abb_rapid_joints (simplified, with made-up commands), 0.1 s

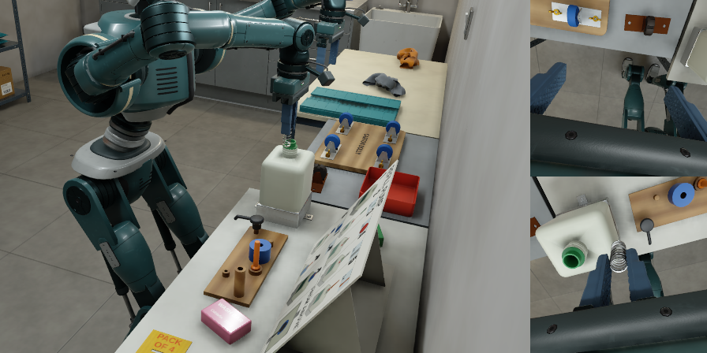R joints 122 20 -110 93 -61 82 -116, 449 -57 273, 1 0 -100, 2 -100 0, 18. L joints 123 60 -99 101 -70 106 -137, 418 307 332, 0 0 -100, 0 -100 0, 110. Torso joints 383. Base. Camera 811 -1091 707, -33 83 -46, 91 40 7
T_ROB_R: MoveAbsJ [122.3,20.4,-109.6,92.8,-60.6,82.3,-115.9], v10, fine, tool0;
T_ROB_R: g_MoveTo 18.4;
T_ROB_L: MoveAbsJ [123.5,60.1,-99.2,101.3,-69.5,106.2,-137.2], v10, fine, tool0;
T_ROB_L: g_MoveTo 110.0;
Set_torso [383.0];
Set_base [0.0,0.0,0.0];

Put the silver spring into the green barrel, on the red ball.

T_ROB_R: MoveAbsJ [122.3,13.3,-108.2,89.6,-59.0,81.5,-114.5], v300, fine, tool0;
T_ROB_R: g_MoveTo 15.8;
